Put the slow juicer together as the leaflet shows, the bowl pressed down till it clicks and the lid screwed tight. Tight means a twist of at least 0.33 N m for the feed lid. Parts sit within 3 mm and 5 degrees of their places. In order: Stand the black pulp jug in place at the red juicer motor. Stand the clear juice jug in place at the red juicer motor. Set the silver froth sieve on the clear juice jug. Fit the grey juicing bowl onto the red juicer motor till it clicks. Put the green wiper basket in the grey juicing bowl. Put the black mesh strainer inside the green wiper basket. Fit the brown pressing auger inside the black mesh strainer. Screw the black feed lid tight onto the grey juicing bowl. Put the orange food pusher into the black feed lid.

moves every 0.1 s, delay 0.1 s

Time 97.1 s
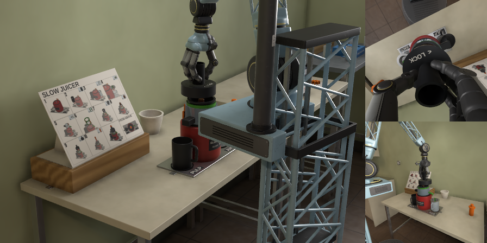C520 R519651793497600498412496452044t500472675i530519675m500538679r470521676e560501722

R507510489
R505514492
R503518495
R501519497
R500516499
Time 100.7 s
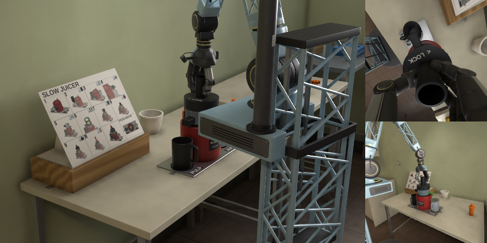C520 R521663787498600504456496590043t500472675i530519675m500538679r470521676e549502720

R500499500500499500500
hold
hold
hold
hold
Rt500517495i500497499m500480495r500495498
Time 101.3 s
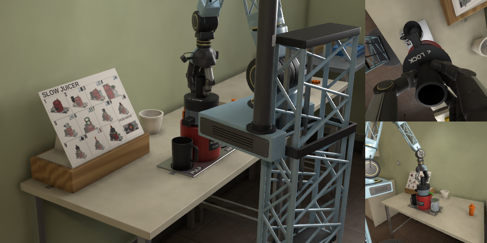C520 R521663787498600504455496589045t500471675i530519676m500539679r470521676e549502720

Rt500503500i500499500m500496500r500499500
Rt500499500i500501500m500501500r500501500
hold
Ri500501500r500501500
Rt500499500i500501500m500500499r500501500
Rt500496500i500505500m500503500r500504500
Rt500491500i500516501m500507500r500514501
Rt500490500i500522501m500507499r500519501
Rt500493500i500518502m500503499r500516501
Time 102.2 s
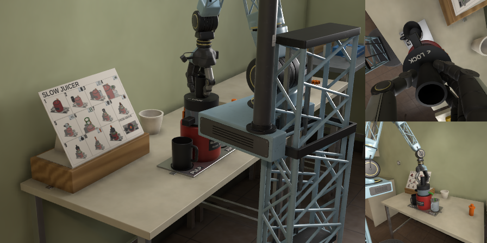C520 R521663787498600504456496590057t500464675i530529676m500545679r470530677e549502720

Ri500507501m500499499r500506500
R500499500i500500501m500497500r500500501
R500495500m500497500
R500490500m500497500
R501481500m500497500
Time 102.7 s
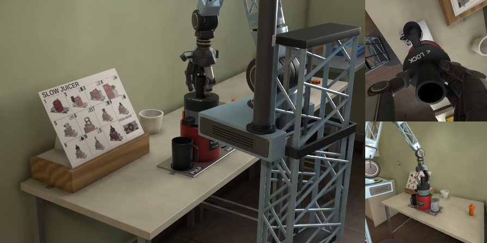C520 R521661787498600504456496590061t500460675i530539678m500544678r470539678e551501718

R500472500m500497500
R500462501m500497500
R501457503t500497500i500502500m500499500r500503500
R504460509t500493500i500506500m500504500r500506500
R507467518t500491500i500509500m500507500r500509500
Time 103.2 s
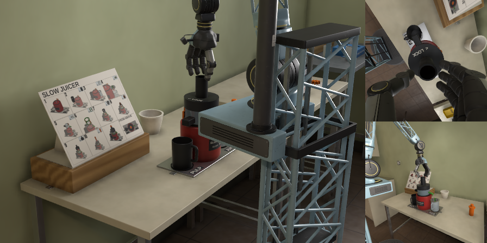C520 R521641789497600504456495590061t500457675i530541678m500542678r470541678e562497707

R511480529499501499500i500507500m500506500
R515492539
R518507547
R520518552
R521527554500501500500
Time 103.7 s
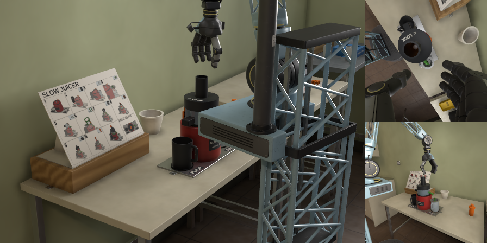C520 R530639810498600503456497590073t500451675i530547678m500547678r470547678e556501719

R521531553500501500500
R521534552
R520535551
R520536551500501499500
R520536551
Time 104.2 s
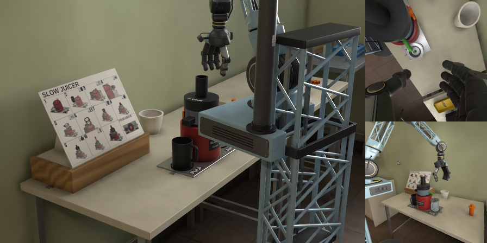C520 R540655835499600501457498590074t500451675i530547678m500547678r470547678e548511743

R520536551
R520536550
R520536551501501500500
R519536551
R519536551
